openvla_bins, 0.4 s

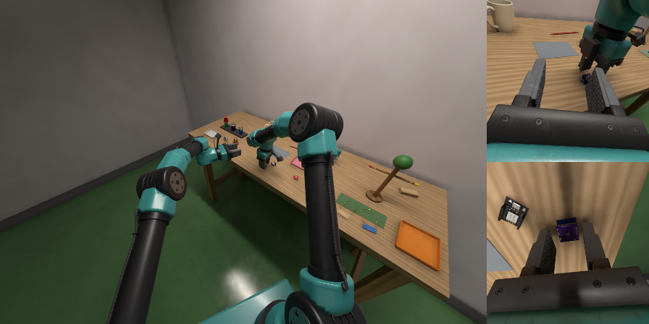R 122 8 953, 0 76 65, -61 52 -60, 37. L -36 -72 916, 93 -24 28, 37 60 -71, 54. Camera 660, 0 -76 -65

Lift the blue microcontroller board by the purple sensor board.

128 133 132 128 127 129 100 128 128 128 128 128 128 146
